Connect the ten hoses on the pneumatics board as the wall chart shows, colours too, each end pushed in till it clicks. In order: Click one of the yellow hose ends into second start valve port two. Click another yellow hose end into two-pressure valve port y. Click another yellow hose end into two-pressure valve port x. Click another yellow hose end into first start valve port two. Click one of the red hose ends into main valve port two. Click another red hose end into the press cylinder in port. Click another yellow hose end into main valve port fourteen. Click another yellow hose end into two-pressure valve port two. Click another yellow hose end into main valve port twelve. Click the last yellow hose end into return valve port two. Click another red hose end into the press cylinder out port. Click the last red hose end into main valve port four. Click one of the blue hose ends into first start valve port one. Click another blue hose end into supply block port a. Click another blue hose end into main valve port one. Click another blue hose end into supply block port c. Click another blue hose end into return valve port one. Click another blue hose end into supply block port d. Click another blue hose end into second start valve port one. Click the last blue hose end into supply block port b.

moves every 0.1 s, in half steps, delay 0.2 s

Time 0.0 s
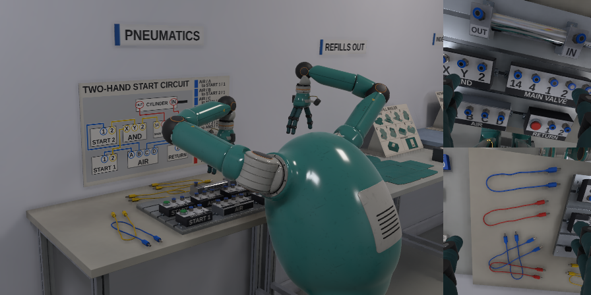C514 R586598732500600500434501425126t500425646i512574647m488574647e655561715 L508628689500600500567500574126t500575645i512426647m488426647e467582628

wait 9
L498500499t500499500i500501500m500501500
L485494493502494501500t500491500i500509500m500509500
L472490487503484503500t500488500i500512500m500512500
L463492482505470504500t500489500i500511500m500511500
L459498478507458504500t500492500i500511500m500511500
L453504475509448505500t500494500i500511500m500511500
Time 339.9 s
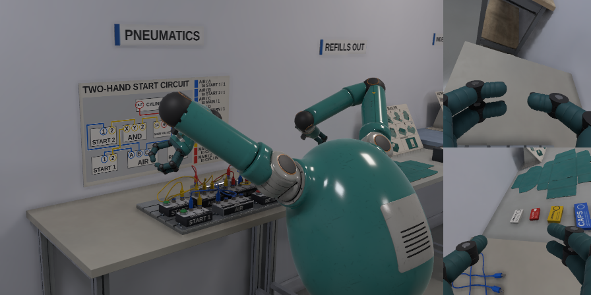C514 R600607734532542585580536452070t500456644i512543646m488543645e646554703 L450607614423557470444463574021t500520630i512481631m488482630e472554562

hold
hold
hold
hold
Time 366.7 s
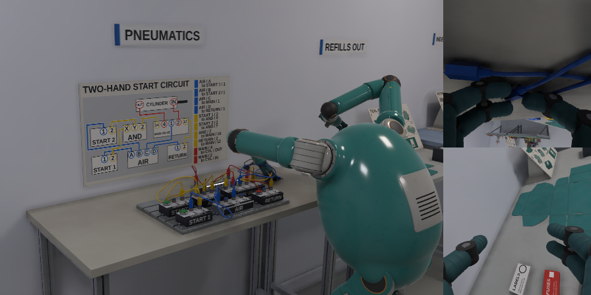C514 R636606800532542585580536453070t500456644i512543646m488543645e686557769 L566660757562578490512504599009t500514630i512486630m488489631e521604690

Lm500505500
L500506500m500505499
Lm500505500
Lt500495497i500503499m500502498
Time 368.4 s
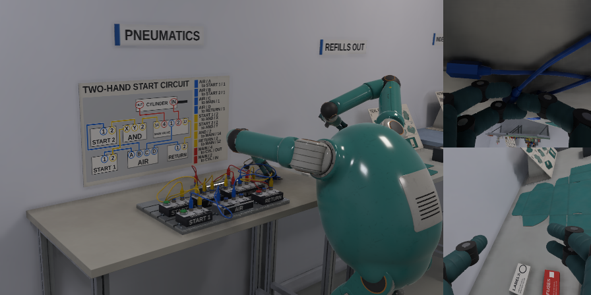C514 R636606800532542585580536453070t500456644i512543646m488543645e686557769 L565659757562578490512504599000t500508628i512486630m488503627e521604690

L500446500501502498500t500493495i500511496m500502499e498468499
L498434496514512496500i500511495m500502498e489462491
L497428492525522492500
L495428485535528490500
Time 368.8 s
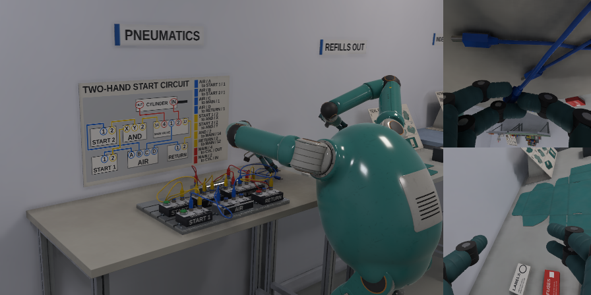C514 R636606800532542585580536453070t500456644i512543646m488543645e686557769 L565649757562578490514502599000t500509629i512487631m488503628e520599689

L494432476542534491500
L492436467545536491500t500491493m500504497
L489438457547538491500t500489492i500513493m500505496
L489446448549538492500t500487490i500514492m500507495
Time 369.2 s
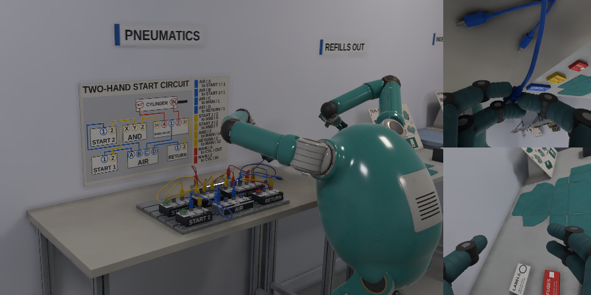C514 R636606800532542585580536453070t500456644i512543646m488543645e686557769 L564634753566575497535474590000t500509629i512487631m488503628e514593683

L487450441549536492500t500489492i500513493m500505496
L485458437549536495500t500487491i500514492m500506495
L483466433551536496500t500486489i500516491m500508494
L484472429551536496500t500484488i500517490m500509493
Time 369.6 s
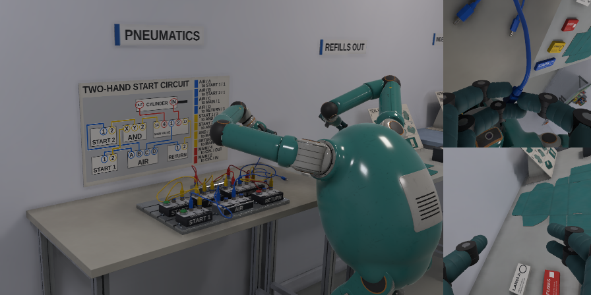C514 R636606800531542585580536453070t500456644i512543646m488543645e686557769 L562622742570571505554442561000t500509629i512487631m488503628e504592669

L483478428549534497500t500482486i500519489m500510492
L483484425552534500500e474514407
L481490423554534501500i500520489m500510492e479512401
L481496423553534503500
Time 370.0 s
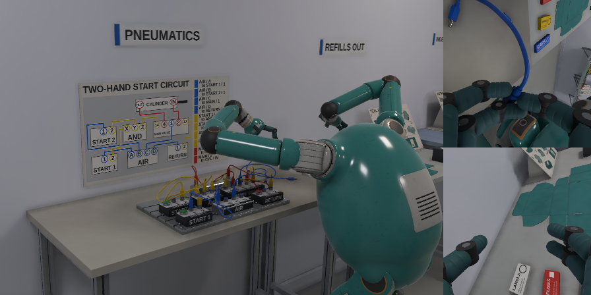C514 R636606800531542585580536453070t500456644i512543646m488543645e686557769 L558616727574566513564426520000t500509629i512487631m488504628e497595651

L484502423553532503500
L484512426553530503500
L484518426553530506500
L483526430553530509500
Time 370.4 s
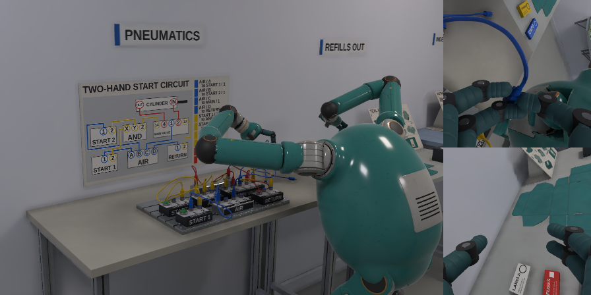C514 R636606800531542585580536453070t500456644i512543646m488543645e686558769 L554616710576561521565428474000t500509629i512487631m488504628e493598629

L485532437552528507500
L489538448546524508500
L491542461539520507500
L494548474526514504500e514490462
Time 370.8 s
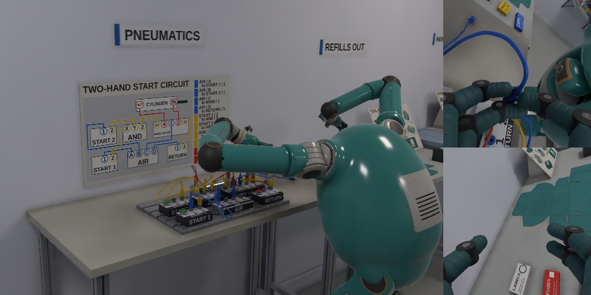C514 R636606800531542585580536453070t500456644i512543646m488543645e686558769 L551622696578555528559449437000t500509629i512487631m488504628e496598607

L496546486513506503500t500483487i500519490m500509493
L498528493t500487490i500516492m500506495
L500510497t500490493i500513494m500504497
Lt500492494i500511495m500502498
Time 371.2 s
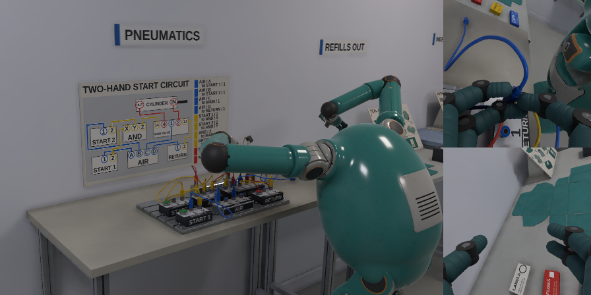C514 R636606800532542585580536453070t500456644i512543646m488543645e686557769 L550630691579552531554462425000t500509629i512487631m488504628e499596598

hold
hold
hold
hold
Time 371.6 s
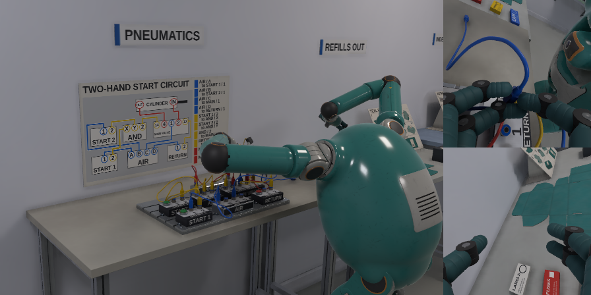C514 R636606800532542585580536453070t500456644i512543646m488543645e686557769 L549632691579553531555463425000t500509629i512487631m488503628e499596598

hold
hold
hold
hold
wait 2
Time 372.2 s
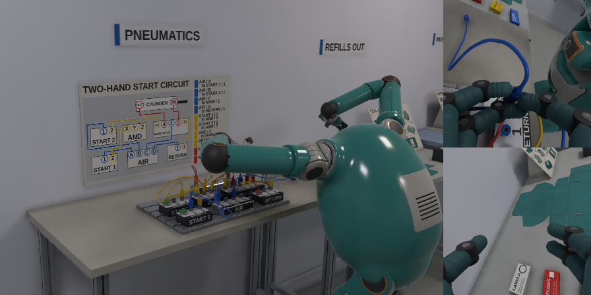C514 R636606800532542585580536453070t500456644i512543646m488543645e686557769 L549632691579553531555463425000t500509629i512487631m488503628e499596598

hold
hold
hold
hold
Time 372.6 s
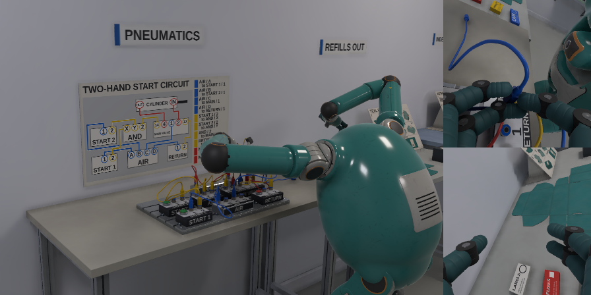C514 R636606800532542585580536453070t500456644i512543646m488543645e686557769 L549632691579553531555463425000t500509629i512487631m488503628e499596598

hold
hold
hold
hold
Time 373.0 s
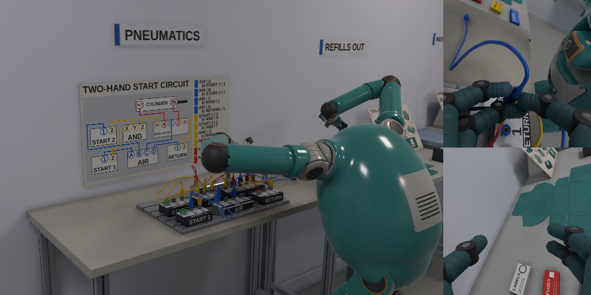C514 R636606800532542585580536453070t500456644i512543646m488543645e686557769 L549632691579553531555463425000t500509629i512487631m488503628e499596598

hold
hold
hold
hold
hold
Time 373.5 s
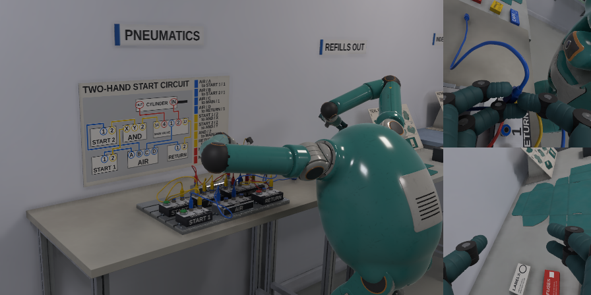C514 R636606800532542585580536453070t500456644i512543646m488543645e686557769 L549632691579553531555463425000t500509629i512487631m488503628e499596598

hold
hold
hold
hold
hold
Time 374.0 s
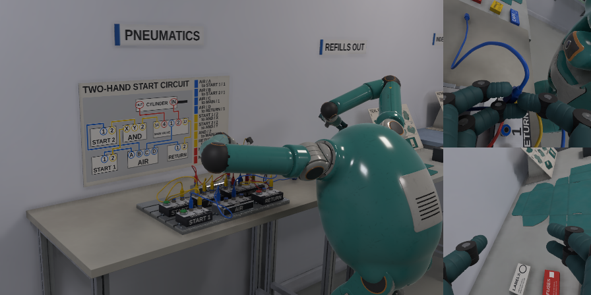C514 R636606800532542585580536453070t500456644i512543646m488543645e686557769 L549632691579553531555463425000t500509629i512487631m488503628e499596598

hold
hold
hold
hold
hold
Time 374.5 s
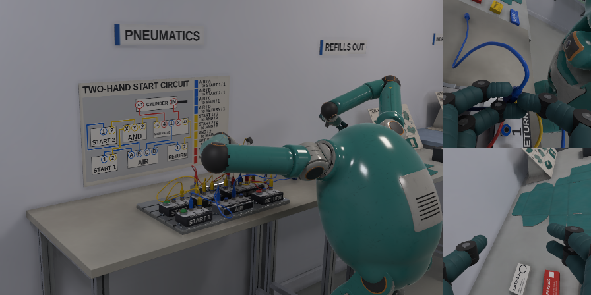C514 R636606800532542585580536453070t500456644i512543646m488543645e686557769 L549632691579553531555463425000t500509629i512487631m488503628e499596598

hold
hold
hold
hold
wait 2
